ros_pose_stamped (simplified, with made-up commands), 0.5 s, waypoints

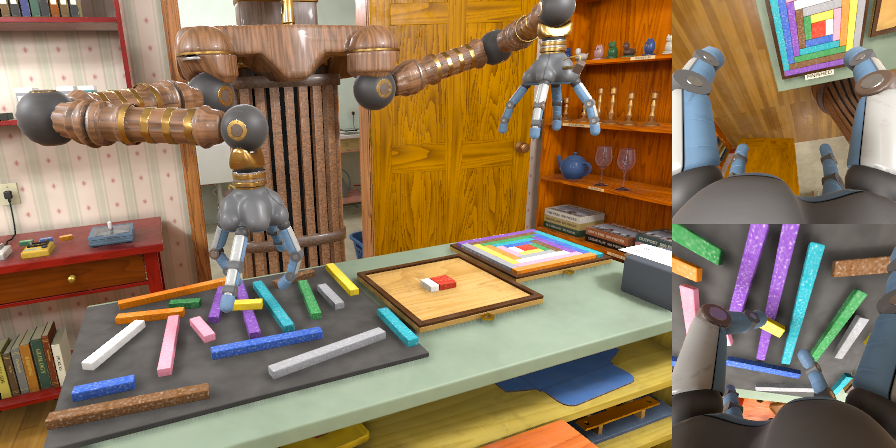R 615 -231 76, 0 0 -100, 50 86 0, 72, tips 0 -46 179, 145 0 158, 0 46 179, -144 0 159. L 465 553 297, 0 0 -100, 57 -82 0, 195, tips 0 110 179, 110 0 179, 0 -110 179, -110 0 179. Camera 1461 -349 418, -91 30 -27, 32 95 -4
right_pose: {position: {x: 0.6147, y: -0.2309, z: 0.0760}, orientation: {x: 0.260, y: 0.965, z: 0.000, w: 0.001}}
right_gripper: {position: 0.0724}
right_thumb: {thumb_x: 0.0000, thumb_y: -0.0460, thumb_z: 0.1787}
right_index: {index_x: 0.1455, index_y: 0.0000, index_z: 0.1576}
right_middle: {middle_x: 0.0002, middle_y: 0.0461, middle_z: 0.1789}
right_ring: {ring_x: -0.1443, ring_y: 0.0000, ring_z: 0.1592}
left_pose: {position: {x: 0.4650, y: 0.5529, z: 0.2974}, orientation: {x: 0.954, y: 0.299, z: 0.000, w: 0.001}}
left_gripper: {position: 0.1954}
left_thumb: {thumb_x: 0.0000, thumb_y: 0.1097, thumb_z: 0.1788}
left_index: {index_x: 0.1098, index_y: 0.0000, index_z: 0.1788}
left_middle: {middle_x: 0.0000, middle_y: -0.1097, middle_z: 0.1789}
left_ring: {ring_x: -0.1098, ring_y: 0.0000, ring_z: 0.1788}

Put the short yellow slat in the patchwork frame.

right_pose: {position: {x: 0.6183, y: -0.2593, z: 0.0679}, orientation: {x: 0.144, y: 0.990, z: -0.001, w: -0.001}}
right_gripper: {position: 0.0727}
right_thumb: {thumb_x: 0.0000, thumb_y: -0.0461, thumb_z: 0.1787}
right_index: {index_x: 0.1453, index_y: 0.0000, index_z: 0.1577}
right_middle: {middle_x: 0.0001, middle_y: 0.0464, middle_z: 0.1789}
right_ring: {ring_x: -0.1463, ring_y: 0.0000, ring_z: 0.1572}
left_pose: {position: {x: 0.4649, y: 0.5530, z: 0.2974}, orientation: {x: 0.954, y: 0.299, z: -0.001, w: 0.001}}
